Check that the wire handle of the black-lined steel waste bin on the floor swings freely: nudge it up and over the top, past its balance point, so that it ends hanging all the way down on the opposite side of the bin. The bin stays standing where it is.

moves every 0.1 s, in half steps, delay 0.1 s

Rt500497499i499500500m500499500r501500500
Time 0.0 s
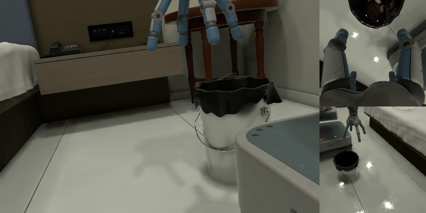C513 R520499396500600500521500402160t500407658i593500658m500593658r407500658e557380365

Rt500482490i500500499m500500499r500500499
Rt500479488i486500505m500486505r514500505
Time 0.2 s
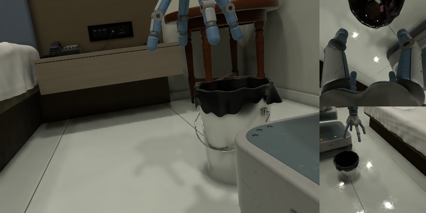C513 R520499396500600500521500402160t500402656i592500658m500592658r408500658e557380365

Rt500479487i486500504m500486504r514500504
Rt500482486i486500504m500486504r514500504
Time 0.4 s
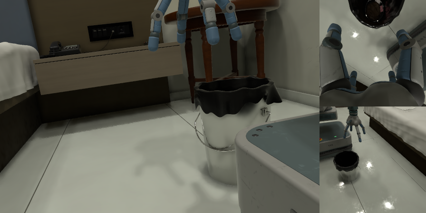C513 R520499396500600500521500402160t500387646i585500660m500585660r415500660e557380365

Rt500487489i486500503m500486503r514500503
Ri486500503m500486503r514500503
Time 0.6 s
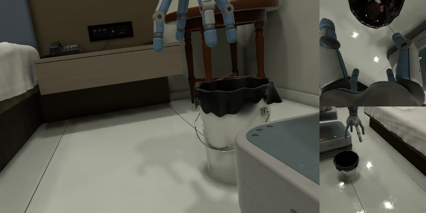C513 R520499396500600500521500402160t500377638i578500662m500578662r422500662e557380365

Ri486500502m500486502r514500502
Ri486500502m500486502r514500502
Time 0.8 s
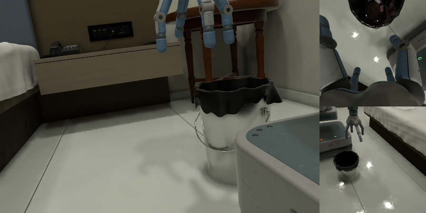C513 R520499396500600500521500402160t500374636i569500664m500569664r431500664e557380365

Ri486500501m500486501r514500501
Ri486500501m500486501r514500501
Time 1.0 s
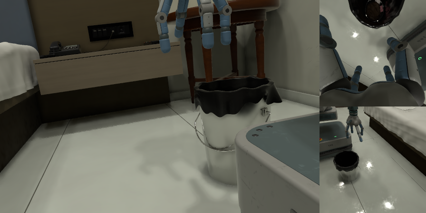C513 R520499396500600500521500402160t500374636i561500665m500561665r439500665e557380365

Ri486500500m500486500r514500500
Ri486500499m500486499r514500499
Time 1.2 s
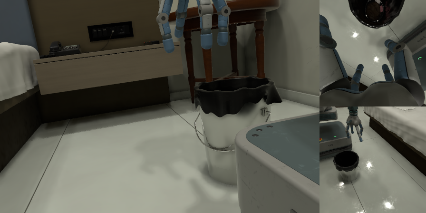C513 R520499396500600500521500402160t500374636i553500665m500553665r447500665e557380365

Ri486500499m500486499r514500499
R496502503502504500500i486500498m500486498r514500498
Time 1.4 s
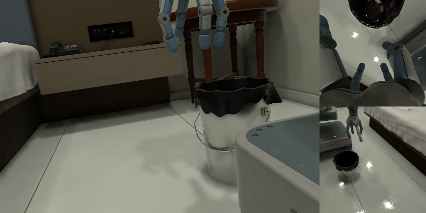C513 R520499396500600500521500402152t500374636i545500664m500545664r455500664e557380365

R484514515506516501500i486500498m500486498r514500498
R466528528512532500500i486500497m500486497r514500497
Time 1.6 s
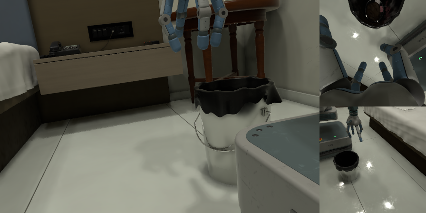C513 R519500398500600502516502401144t500374636i537500663m500537663r463500663e555381366

R452542540516548499500i487500497m500487497r513500497
R441550550520558501500i489500497m500489497r511500497
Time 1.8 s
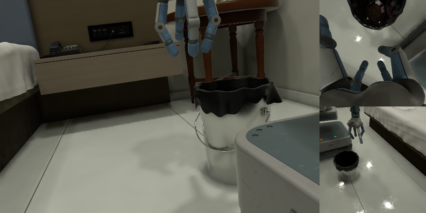C513 R514505402501600507499507400137t500374636i530500662m500530662r470500662e549384368

R438554555524562500500i492500497m500492497r508500497
R434554554524562500500i494500497m500494497r506500497
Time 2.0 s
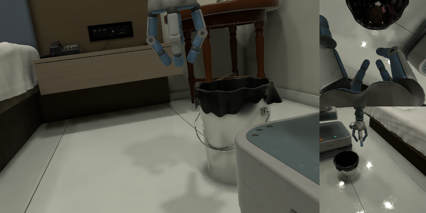C513 R507510408504599515477515404131t500374636i524500660m500524660r476500660e540389370

R434554554524562500500
R436556555524562500500
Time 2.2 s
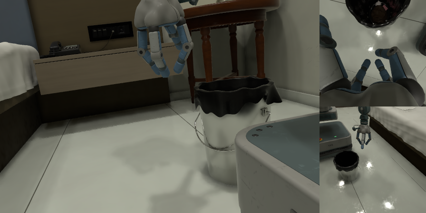C513 R501516414508597521456522413128t500374636i521500658m500521658r479500658e530396372

R434556556526562500500
R434554556526562500500
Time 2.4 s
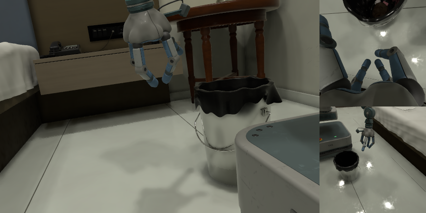C513 R494522420514595527438530427128t500374636i521500658m500521658r479500658e520405373

R434554556525562502500
R438552555525560502500
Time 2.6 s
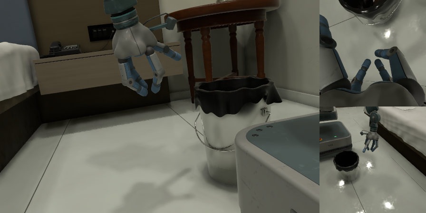C513 R487528426520593531424535446128t500374636i521500658m500521658r479500658e510415373

R447546545522552500500
R457536534516540499500
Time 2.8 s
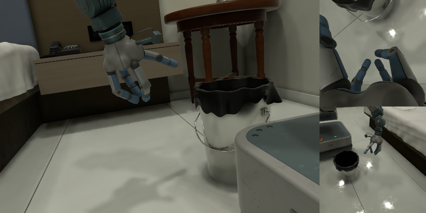C513 R482533431526590534415538465128t500374636i521500658m500521658r479500658e503427373

R473522523510524500500
R486512512506512501500
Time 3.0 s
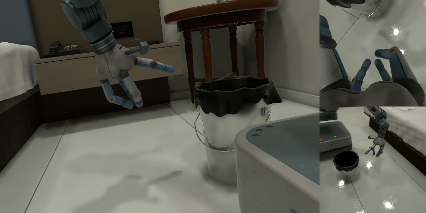C513 R479535433530589534412539475128t500374636i521500658m500521658r479500658e499437372

hold
R496502501502502500500
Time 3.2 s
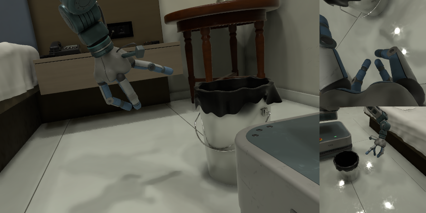C513 R478536434531589534411539477128t500374636i521500658m500521658r479500658e498439371

hold
hold
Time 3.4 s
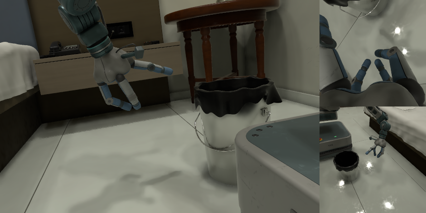C513 R478536434531589534411540478128t500374636i521500658m500521658r479500658e498439371

R502498502
R500504500
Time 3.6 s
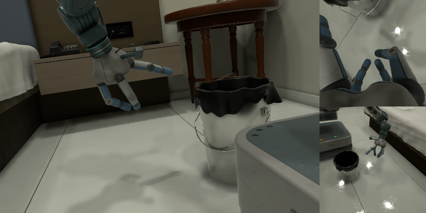C513 R478536434531589534411540478128t500374636i521500658m500521658r479500658e498439371

R500516500e506518501
R500532500e506532499
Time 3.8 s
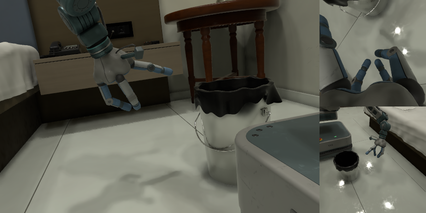C513 R478537434531589535411540478128t500374636i521500658m500521658r479500658e498441371

R502544502e502544502
R498554500e500552498
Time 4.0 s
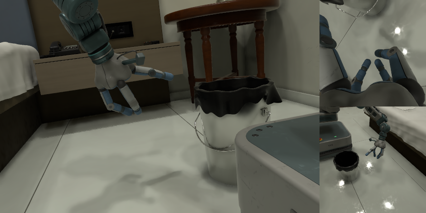C513 R478542434531589535411540478128t500374636i521500658m500521658r479500658e498446371

R500554500e500554500
R500546500e502546500
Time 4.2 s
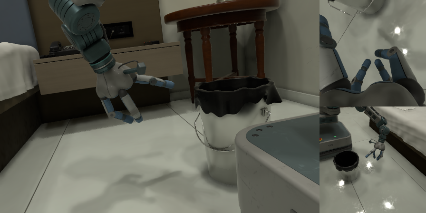C513 R478548434531589534411540478128t500374636i521500658m500521658r479500658e498452371

R500546500e502546500
R500548500e500546500
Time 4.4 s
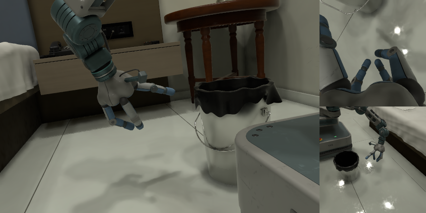C513 R478553434531589535411540478128t500374636i521500658m500521658r479500658e498457371

R500546500e500546500
R500540500e502540500
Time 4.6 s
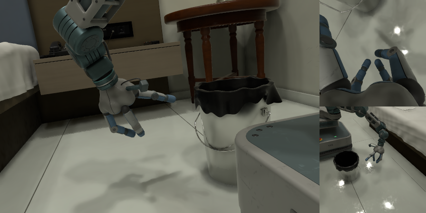C513 R478558434531589535411540478128t500374636i521500658m500521658r479500658e498462371

R500532500e502532502
R500516500e502514500
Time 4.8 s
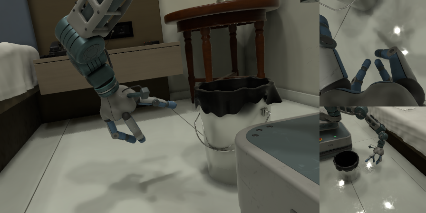C513 R478562434531589535411540478128t500374636i521500658m500521658r479500658e498465371

Re500504500
hold
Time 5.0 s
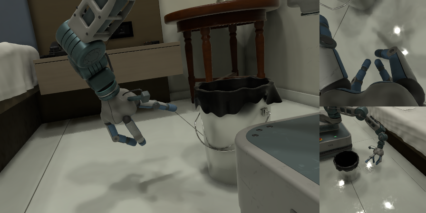C513 R478562434531589535411540478128t500374636i521500658m500521658r479500658e498465371

hold
R500502500
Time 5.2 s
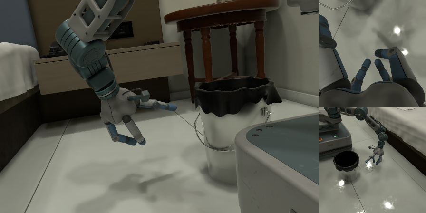C513 R478562434531589535411540478128t500374636i521500658m500521658r479500658e498466371

hold
R502510500
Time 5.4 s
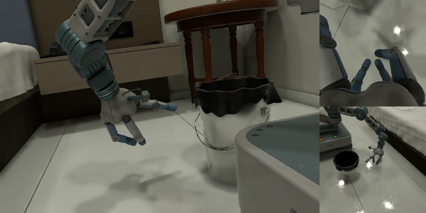C513 R478562434531589534411540478128t500374636i521500658m500521658r479500658e498466371

R510540500
R516568501
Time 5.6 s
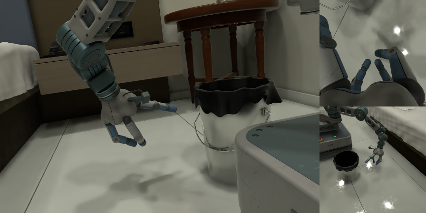C513 R479565434531589534411540478128t500374636i521500658m500521658r479500658e499468371

R521578503
R521574507502498502500
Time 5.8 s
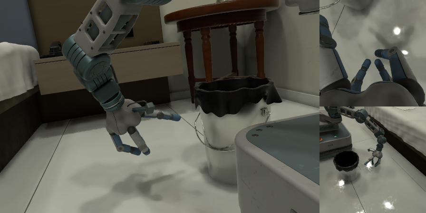C513 R481573434531589534411540478128t500374636i521500658m500521658r479500658e499475371

R530568509
R535556514
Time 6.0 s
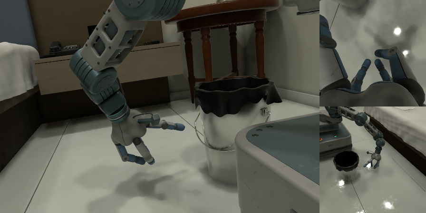C513 R484581435531589535411540478128t500374636i521500658m500521658r479500658e501481371

R537538518
R540522520
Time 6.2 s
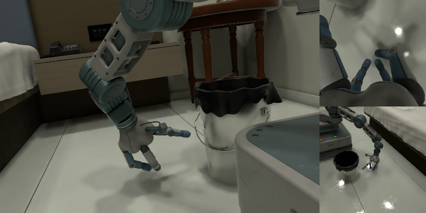C513 R488585437530589535411540478128t500374636i521500658m500521658r479500658e503484372

R538508520e526492524
R531500515
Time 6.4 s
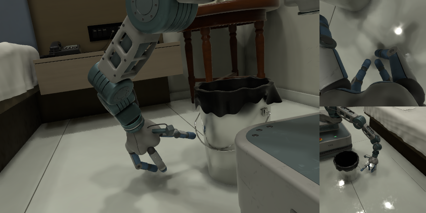C513 R492586439530589535411539478128t500374636i521500658m500521658r479500658e505483375

R515492506
R501484496
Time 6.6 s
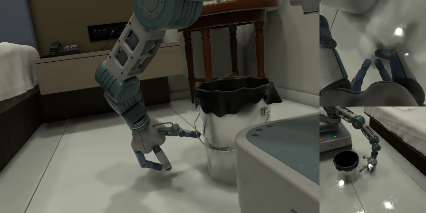C513 R494586440530589535411539478128t500374636i521500658m500521658r479500658e507481377

R490480489
R484478487
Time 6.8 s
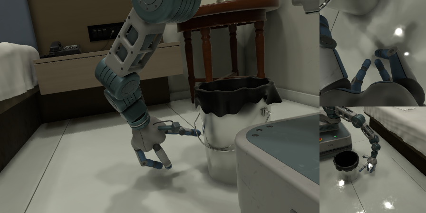C513 R493584439530589535411539477128t500374636i521500658m500521658r479500658e506478377

R481476483
R481470483
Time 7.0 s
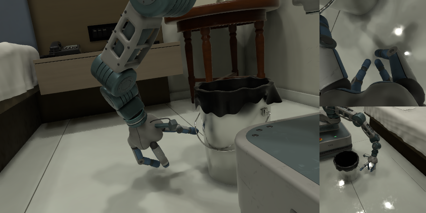C513 R491581437530589536411539477128t500374636i521500658m500521658r479500658e505475376

R481462483t500501501
R481454485t500501501
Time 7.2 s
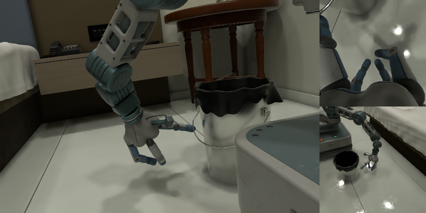C513 R489578435530589536411539477127t500374636i521500658m500521658r479500658e503471375

R484446487t500502501
R486440490t500502502
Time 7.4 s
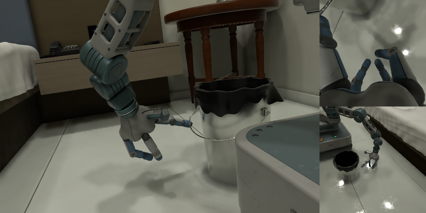C513 R487572434530589536411539477126t500376637i521500658m500521658r479500658e502466374

R493436495t500501501
R500436500t500498499
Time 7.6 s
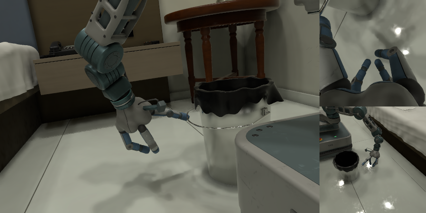C513 R486565433530589536411539477125t500377638i521500658m500521658r479500658e502460374

R509436507t500497498
R516436513t500498498
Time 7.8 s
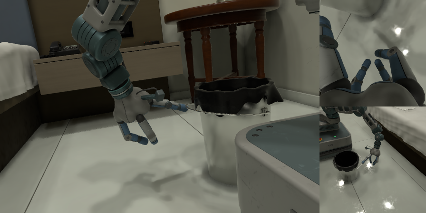C513 R487559434530589536411539478126t500375637i521500658m500521658r479500658e503454374

R525440518t500501500
R532446523t500501500
